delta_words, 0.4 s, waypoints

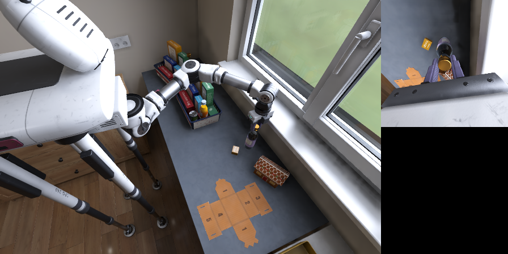R 292 721 554, 0 100 -1, 92 0 38, 28. Base. Camera 921, -5 78 62, 100 6 0

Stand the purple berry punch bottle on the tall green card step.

R left 39 up 74 away 46 cw 4 close 8 B500500500
